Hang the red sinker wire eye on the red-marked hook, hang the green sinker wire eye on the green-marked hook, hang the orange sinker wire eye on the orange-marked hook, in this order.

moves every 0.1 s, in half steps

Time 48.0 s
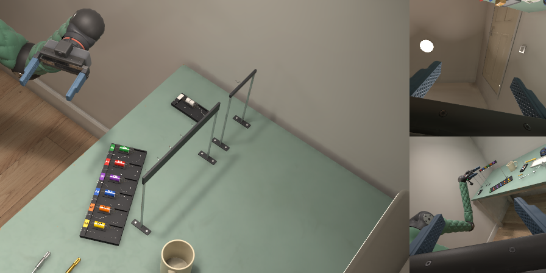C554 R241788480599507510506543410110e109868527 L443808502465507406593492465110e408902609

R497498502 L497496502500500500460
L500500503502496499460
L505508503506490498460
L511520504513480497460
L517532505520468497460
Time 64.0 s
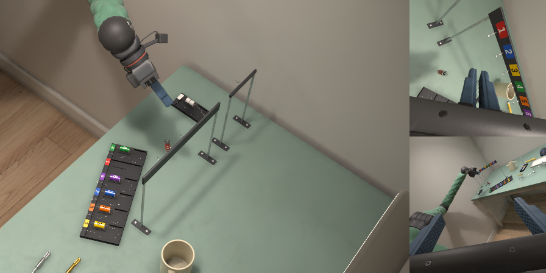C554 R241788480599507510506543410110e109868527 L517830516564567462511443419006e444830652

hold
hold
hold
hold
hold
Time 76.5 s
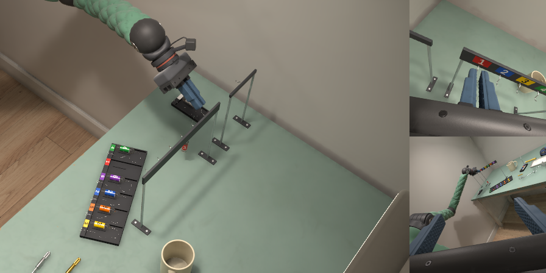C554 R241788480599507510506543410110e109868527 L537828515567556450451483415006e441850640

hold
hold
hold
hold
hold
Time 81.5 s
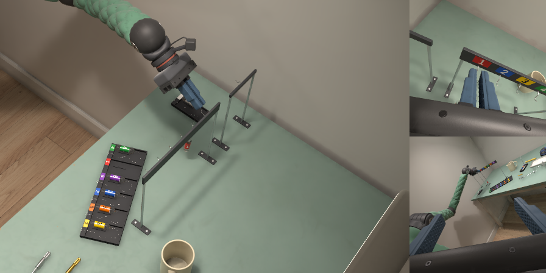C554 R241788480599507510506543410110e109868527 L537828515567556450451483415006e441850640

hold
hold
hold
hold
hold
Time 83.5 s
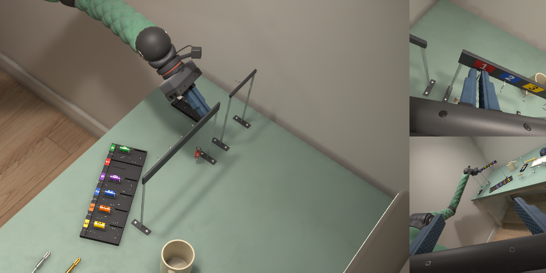C554 R241788480599507510506543410110e109868527 L541832513566556450451483415006e442849639

hold
hold
hold
hold
L498496501
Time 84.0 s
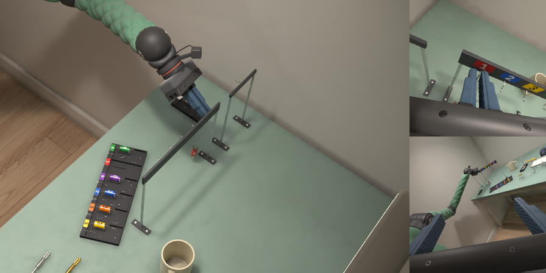C554 R241788480599507510506543410110e109868527 L541832513567556450451483415006e442849639

hold
hold
hold
hold
hold
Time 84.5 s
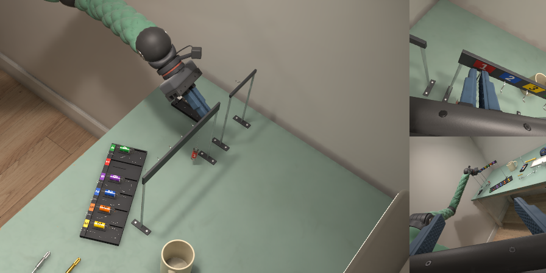C554 R241788480599507510506543410110e109868527 L541832513567556450451483415006e442849639

hold
hold
hold
hold
L498494501500500500508
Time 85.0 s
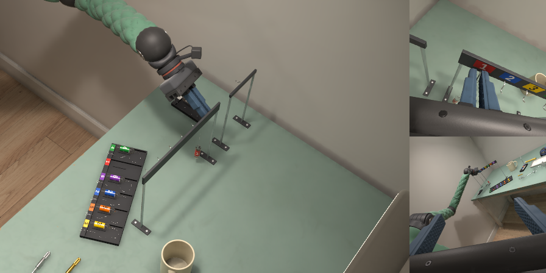C554 R241788480599507510506543410110e109868527 L541832513567556450451483415006e442849639

hold
hold
L498496504
hold
hold
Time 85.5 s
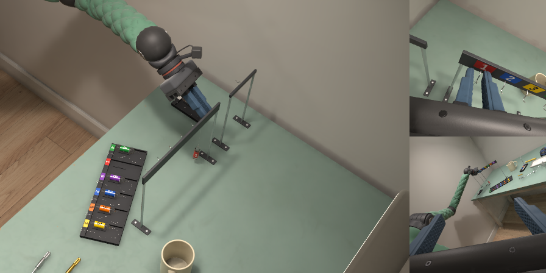C554 R241788480599507510506543410110e109868527 L541832513566556450451483415014e442849639

hold
hold
hold
hold
hold
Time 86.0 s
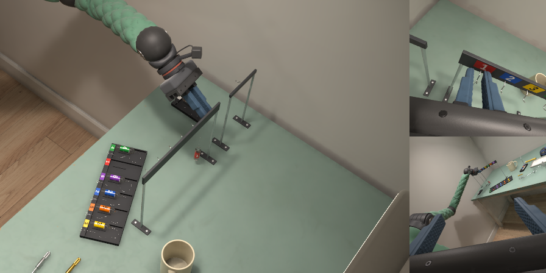C554 R241788480599507510506543410110e109868527 L541832513566556450451483415014e442849639

hold
hold
hold
hold
hold
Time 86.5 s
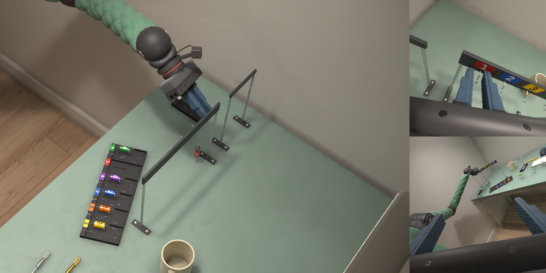C554 R241788480599507510506543410110e109868527 L541832513566556450451483415014e442849639

hold
hold
hold
hold
hold
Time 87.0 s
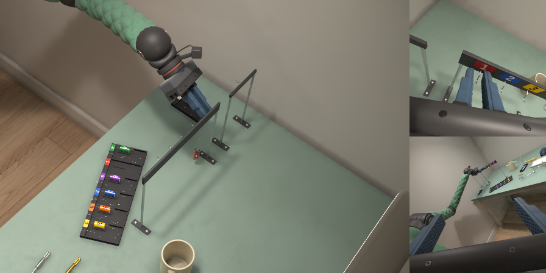C554 R241788480599507510506543410110e109868527 L541832513566556450451483415014e442849639

hold
hold
hold
hold
hold
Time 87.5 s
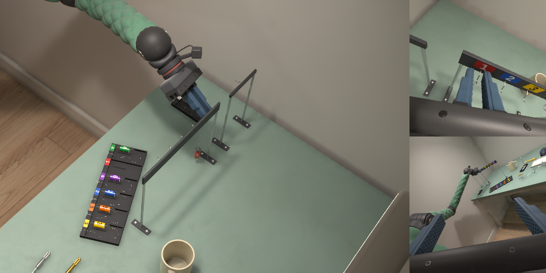C554 R241788480599507510506543410110e109868527 L541832513566556450451483415014e442849639

hold
hold
hold
hold
hold
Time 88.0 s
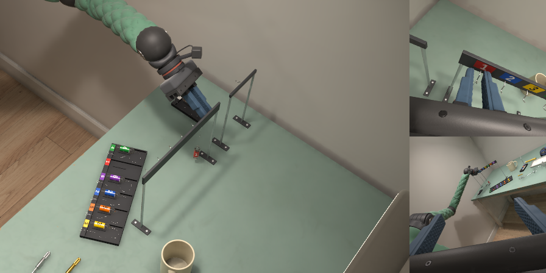C554 R241788480599507510506543410110e109868527 L541832513566556450451483415014e442849639

hold
hold
hold
hold
hold
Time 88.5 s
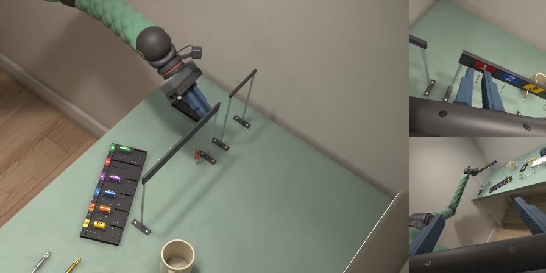C554 R241788480599507510506543410110e109868527 L541832513566556450451483415014e442849639

hold
hold
hold
hold
hold
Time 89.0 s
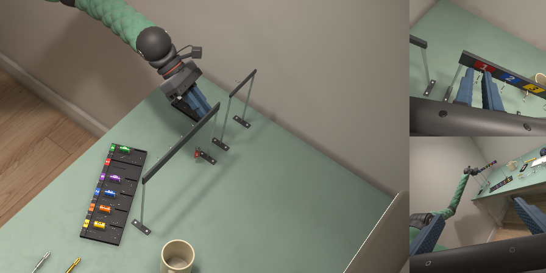C554 R241788480599507510506543410110e109868527 L541832513566556450451483415014e442849639

hold
hold
hold
hold
hold
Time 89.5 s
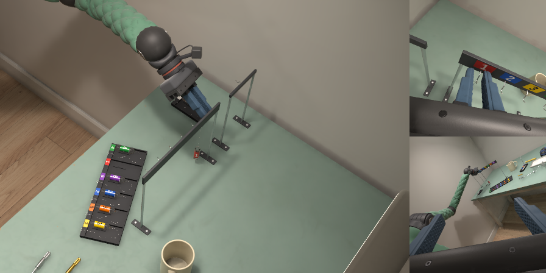C554 R241788480599507510506543410110e109868527 L541832513566556450451483415014e442849639

hold
hold
hold
hold
hold
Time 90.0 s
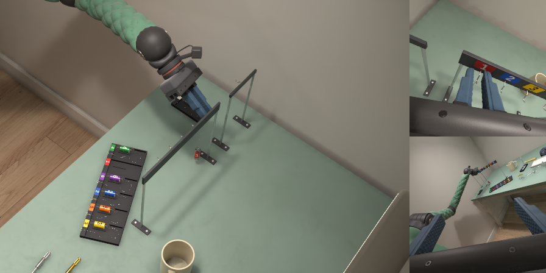C554 R241788480599507510506543410110e109868527 L541832513566556450451483415014e442849639

hold
hold
hold
hold
hold
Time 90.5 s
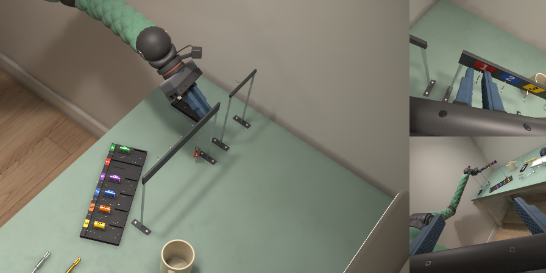C554 R241788480599507510506543410110e109868527 L541832513566556450451483415014e442849639

hold
hold
hold
hold
hold
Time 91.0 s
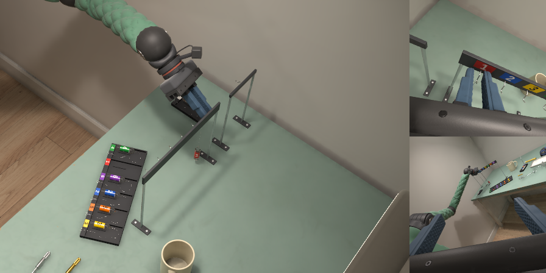C554 R241788480599507510506543410110e109868527 L541832513566556450451483415014e442849639

hold
hold
hold
hold
hold
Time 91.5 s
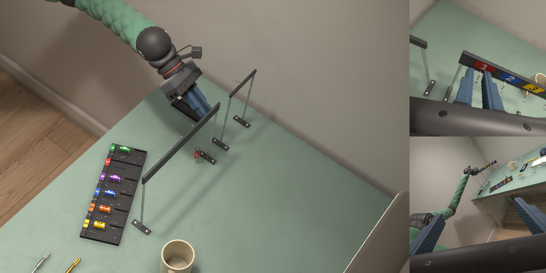C554 R241788480599507510506543410110e109868527 L541832513566556450451483415014e442849639

hold
hold
hold
hold
hold
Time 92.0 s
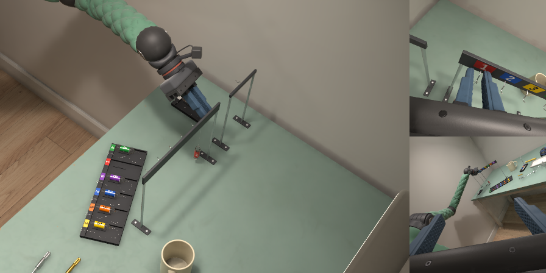C554 R241788480599507510506543410110e109868527 L541832513566556450451483415014e442849639

hold
hold
hold
hold
hold
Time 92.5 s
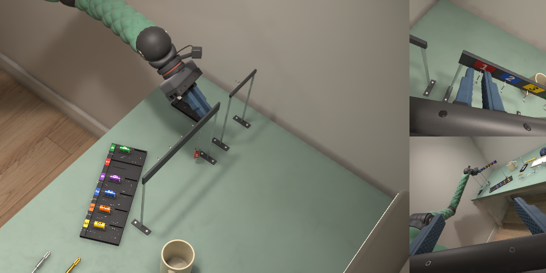C554 R241788480599507510506543410110e109868527 L541832513566556450451483415014e442849639

hold
hold
hold
hold
hold
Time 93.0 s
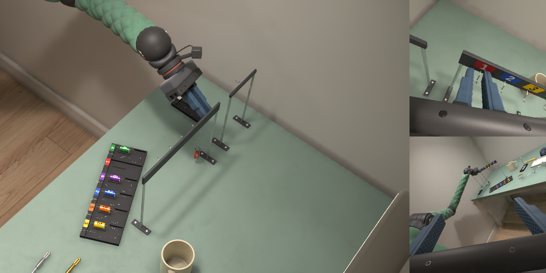C554 R241788480599507510506543410110e109868527 L541832513566556450451483415014e442849639

hold
hold
hold
hold
hold
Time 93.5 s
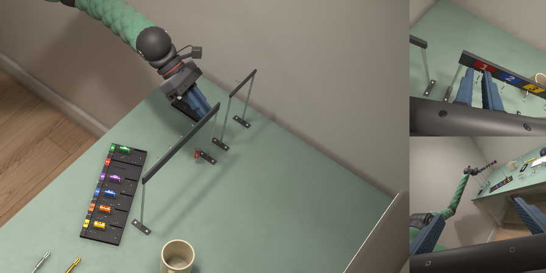C554 R241788480599507510506543410110e109868527 L541832513566556450451483415014e442849639

hold
hold
hold
hold
hold
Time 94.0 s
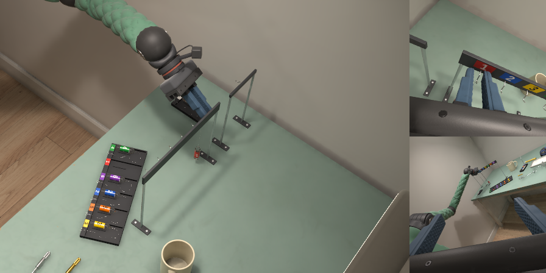C554 R241788480599507510506543410110e109868527 L541832513566556450451483415014e442849639

hold
hold
hold
hold
hold
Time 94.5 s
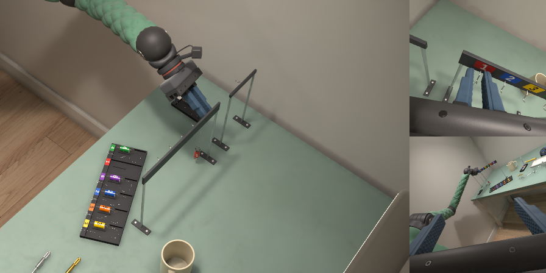C554 R241788480599507510506543410110e109868527 L541832513566556450451483415014e442849639

hold
hold
hold
hold
hold
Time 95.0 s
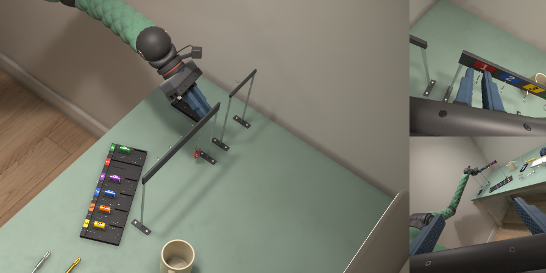C554 R241788480599507510506543410110e109868527 L541832513566556450451483415014e442849639

hold
hold
hold
hold
hold
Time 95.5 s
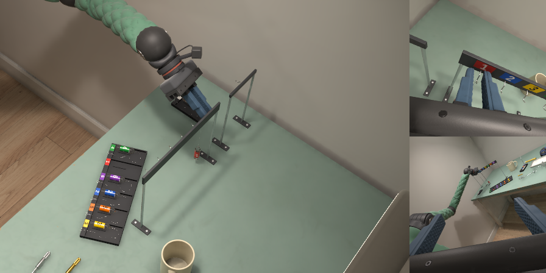C554 R241788480599507510506543410110e109868527 L541832513566556450451483415014e442849639

hold
hold
hold
hold
hold
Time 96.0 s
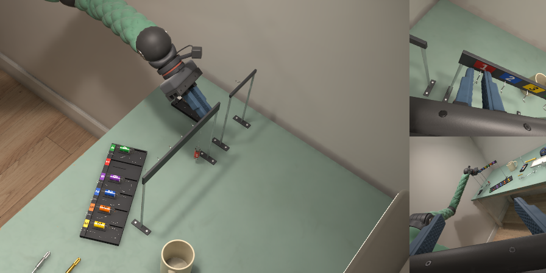C554 R241788480599507510506543410110e109868527 L541832513566556450451483415014e442849639

hold
hold
hold
hold
hold
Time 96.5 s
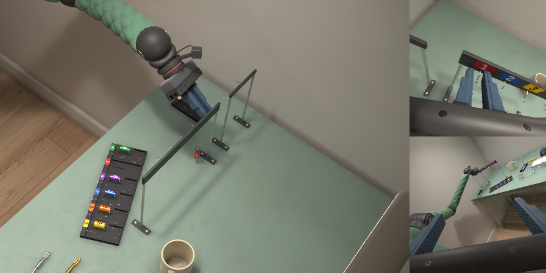C554 R241788480599507510506543410110e109868527 L541832513566556450451483415014e442849639

hold
hold
hold
hold
hold
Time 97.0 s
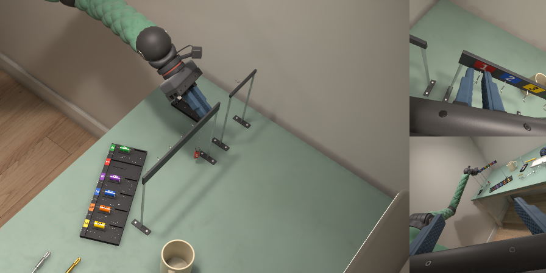C554 R241788480599507510506543410110e109868527 L541832513566556450451483415014e442849639

hold
L494492505
L486488508
L474482515498496504500
L461476518493490508500
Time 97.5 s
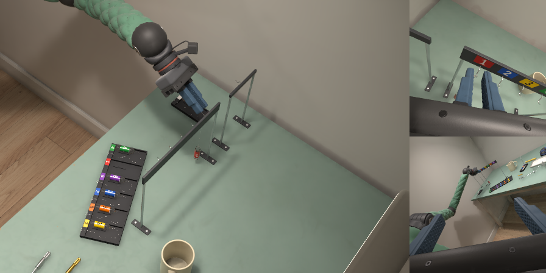C554 R241788480599507510506543410110e109868527 L537830515566557451453481414014e441850640

L448482518482476522500
L438494515470458536500e488540479
L432510510459442545500
L428528506453432550500
L424548504451426551500
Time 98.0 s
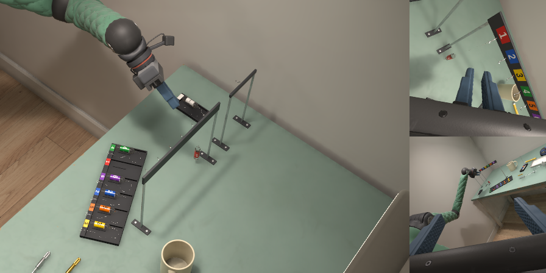C554 R241788479599507510506543410110e109868527 L520833518564566462511442419014e437862635

L418560503451422551500e464578447
L414570501450416549500e452592436
L413576499450414547500e442598429
L410582499452410545500e430604417
L411580496454410541500e418604409
